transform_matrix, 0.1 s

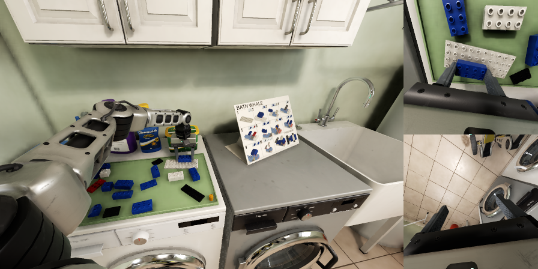R 279 -292 1087, 0 0 -100, 0 100 0, 110. L 532 459 890, 0 0 -100, -60 80 0, 62. Base. Head 36 29. Camera 114 54 1331, 71 52 -48, 59 -81 0
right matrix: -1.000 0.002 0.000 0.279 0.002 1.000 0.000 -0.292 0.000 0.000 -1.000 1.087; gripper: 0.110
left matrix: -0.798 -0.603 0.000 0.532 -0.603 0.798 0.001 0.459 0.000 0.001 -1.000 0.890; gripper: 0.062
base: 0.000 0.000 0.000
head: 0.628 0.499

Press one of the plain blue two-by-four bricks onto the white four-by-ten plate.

left matrix: -0.798 -0.603 0.000 0.532 -0.603 0.798 0.002 0.460 -0.001 0.002 -1.000 0.889; gripper: 0.052
head: 0.627 0.499
